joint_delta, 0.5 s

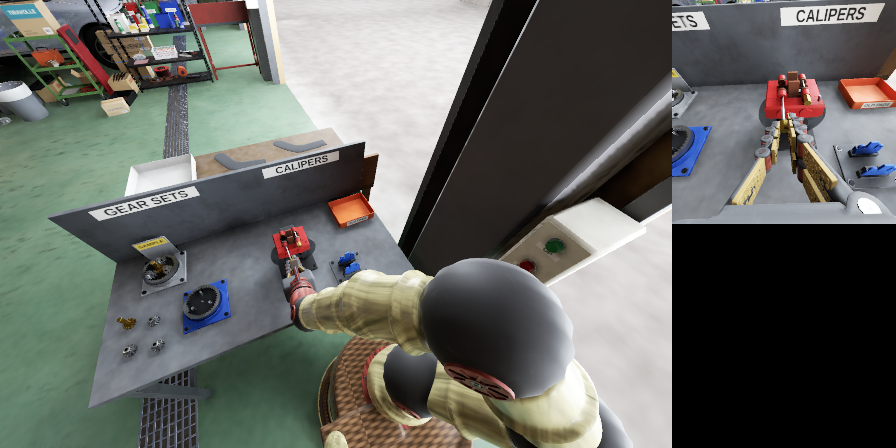R joints -42 -36 70 118 58 -38 152, 454 188 217, 83 5 -55, 6 -100 0, 12. Torso joints 244. Camera 42 168 929, 59 -20 -79, -32 -95 0

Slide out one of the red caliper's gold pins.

R489499522496481467531488
